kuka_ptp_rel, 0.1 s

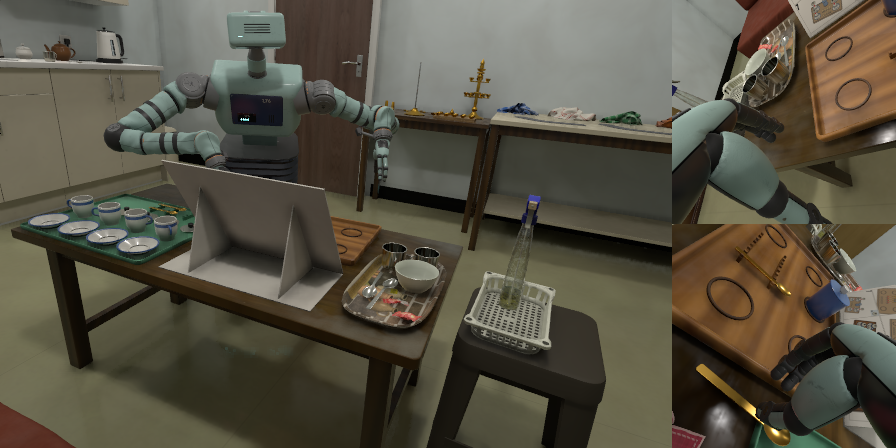R joints 64 57 -58 133 54 -75 60, 465 -66 63, 1 0 -100, 65 76 1, 22, tips 13 22 104, 18 57 106, 3 56 105. L joints -9 63 41 135 85 -83 48, 450 420 165, 0 0 -100, -100 0 0, 81, tips 13 11 103, 18 -89 104, 3 -89 105. Torso joints 17. Base. Camera 1774 108 497, -92 12 -36, 11 99 6

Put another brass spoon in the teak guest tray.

R: PTP_REL {A1 -1.05, A2 -1.24, A3 -0.56, A4 0.12, A5 -3.24, A6 -1.84, A7 1.30}
